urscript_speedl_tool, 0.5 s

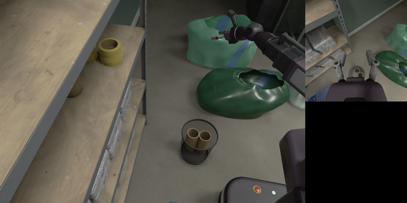R 319 689 981, -57 53 63, 74 0 67, 49. Camera 1743, 1 77 63, 100 -2 0

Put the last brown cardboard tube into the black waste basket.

speedl(in_tool([0.079, 0.000, -0.050, 0.00, -0.04, 0.00]), a=5)
rq_move(78)
